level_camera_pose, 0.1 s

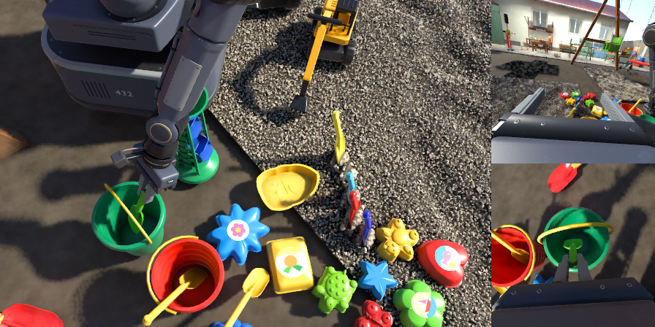R -209 848 364, -33 90 -29, -62 2 78, 14. L 139 565 892, 52 7 -85, -85 -6 -52, 110. Camera 1060, 2 88 47, 100 -2 0
R448712341467590471438502578014 L535641473552507415415494448110

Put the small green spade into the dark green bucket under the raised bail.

R444722339467590471438503578000
